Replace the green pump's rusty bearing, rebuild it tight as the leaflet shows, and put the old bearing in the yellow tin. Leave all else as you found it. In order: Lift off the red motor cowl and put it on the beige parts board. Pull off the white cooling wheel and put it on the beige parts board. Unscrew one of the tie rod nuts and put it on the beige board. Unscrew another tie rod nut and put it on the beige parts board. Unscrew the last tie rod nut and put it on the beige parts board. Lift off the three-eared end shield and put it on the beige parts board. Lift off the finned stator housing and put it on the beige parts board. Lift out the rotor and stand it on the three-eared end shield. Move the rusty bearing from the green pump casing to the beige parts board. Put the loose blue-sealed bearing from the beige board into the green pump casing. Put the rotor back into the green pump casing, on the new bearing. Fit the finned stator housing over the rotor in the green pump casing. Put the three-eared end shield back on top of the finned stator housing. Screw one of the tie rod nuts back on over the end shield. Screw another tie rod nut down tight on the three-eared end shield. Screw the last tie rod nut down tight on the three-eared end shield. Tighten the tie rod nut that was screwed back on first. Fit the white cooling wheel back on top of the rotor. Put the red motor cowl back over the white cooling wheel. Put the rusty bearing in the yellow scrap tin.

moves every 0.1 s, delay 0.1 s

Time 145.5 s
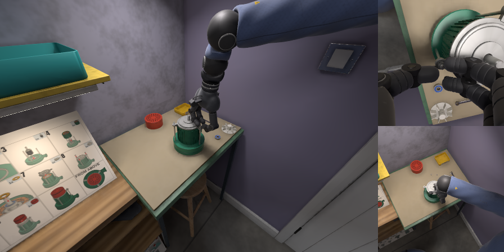C537 R514592376490599509444487582004t500486658i515513660m485512660e624485341 E492536

R499499499501495499500t500503500i500501500m500495500
R498499500502478497500t500501498i500497498m500500499e499496499
R497498501503462496500t500503497i500495498m500499498
R496498501504454496500t500505496i500492497m500498498e497495498
R496498500504452496500m500497498e497494498
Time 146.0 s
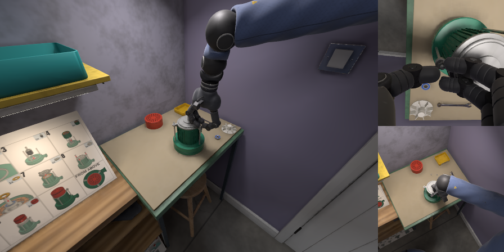C537 R513592377491599509417488554001t500487658i515513660m485508658e623483341 E492536

R496498500504452495500t500507497m500497499e496494499
R496498499505452495500i500492496e495495499
R496498498505452496500e495495498
R496499498504452496500t500507496i500491496m500499500e496495499
R496499497504452495500m500499500e496495499
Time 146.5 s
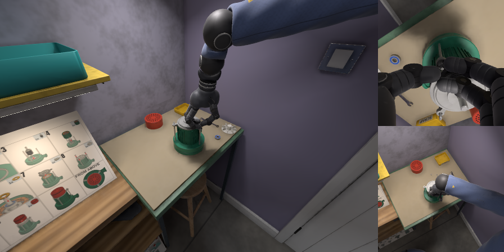C537 R512592377491599509406494467000t500488659i515513661m485505657e620479339 E492536

R496499497504452495500e496495499
R496499496504452496500e497495498
R497499496504452496500e497495497
R497499495504452496500e497495497
R498499495504452496500e498495497
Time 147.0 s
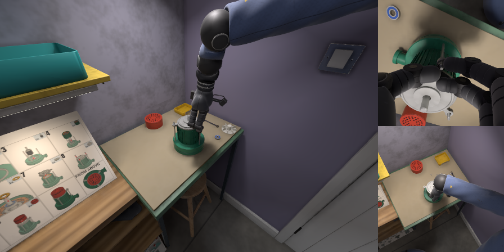C537 R510591376492599508467505406000t500488659i515513661m485504657e617475338 E492536

R498499495503452496500e498495497
R499499495503452496500e498496497
R499499495504453496500e499496497
R500500495504452496500e500495496
R501500496504452496500e500495496
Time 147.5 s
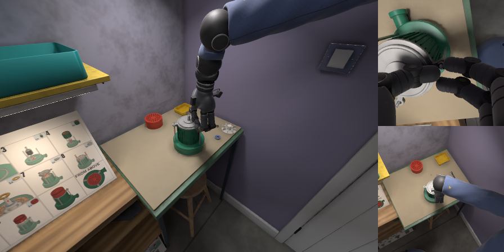C537 R510592374492599508554510416000t500488659i515512661m485504657e615471336 E492536

R501499496503452496500e500496496
R501499497503452496500e501496496
R502499497503452497500
R502499498503452497500e501495496
R502499498503452496500
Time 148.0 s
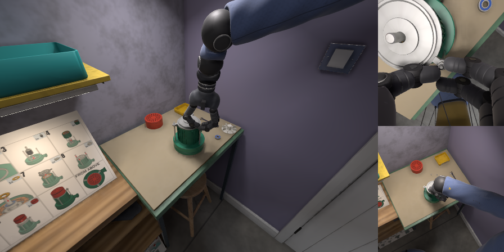C537 R512592373493599507599508491000t500488659i515513661m485504657e614468333 E492536

R502499499504452496500e499495496
R502499500503452497500
R502499500503453497500e500496495
R502499501503454497500t500507496i500490495m500499500
R501499501503458497500e497495497
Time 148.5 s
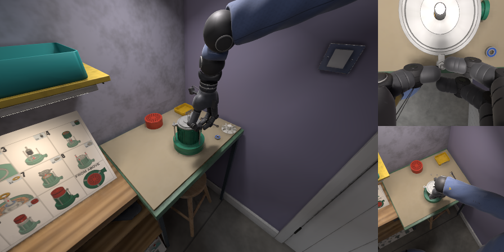C537 R513592374493600507570500572000t500488659i515513661m485504657e613464331 E492536

R501499500502475498500
R500499500501491499500
hold
hold
R499499499t500505497i500492496e503506504
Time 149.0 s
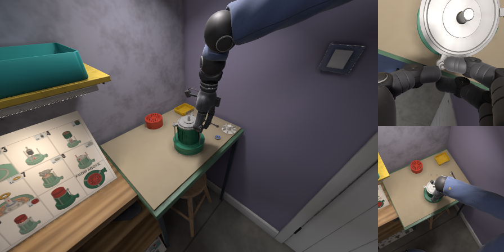C537 R514592374493600507543497590000t500489659i515513662m485504657e612462329 E492536

R499498499500504500500t500501499i500498499e508513508
R498498498498519501500t500499500i500501500m500501500e510519511
R497498497497535502500t500497500i500503500m500503500
R497498497497544503500t500496500i500504500m500504500
R496498497498546503500t500494500i500505499m500510501e503507506
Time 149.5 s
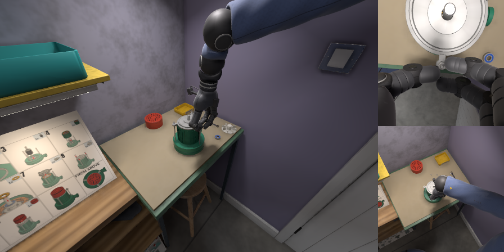C537 R513591374493600506572501569001t500487659i515515662m485505657e615467333 E492536

R496499497497546502500i500502499m500510502e500505505
R496499498497547502500m500508502e500507506
R496499499497548503500e502509506
R496498499497548503500m500502501e503508506
R496499499497548503500i500499499e502508506
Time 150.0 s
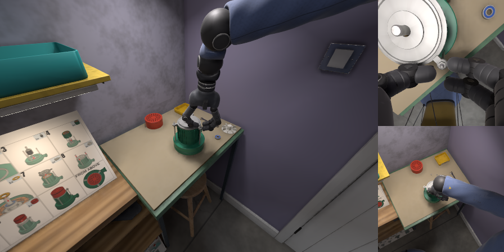C537 R512591373493600506599507488012t500482659i515517661m485515659e616471335 E492536

R496499500497548503500e501508506
R496498501497549503500e502508506
R497498502497549503500e502508506
R498499502497548503500
R498499502497548503500
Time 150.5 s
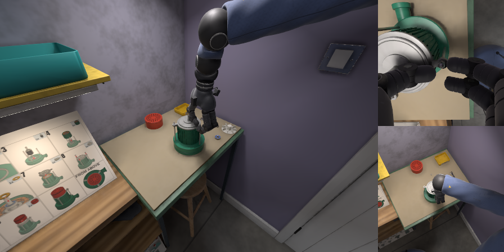C537 R510591374493600506551509414012t500481659i515517660m485516660e616474338 E492536

R499499502497548503500e502508505
R499499502497548502500
R499498502497548502500e502508505
R500499502497548503500
R501499502498547503500e505507502
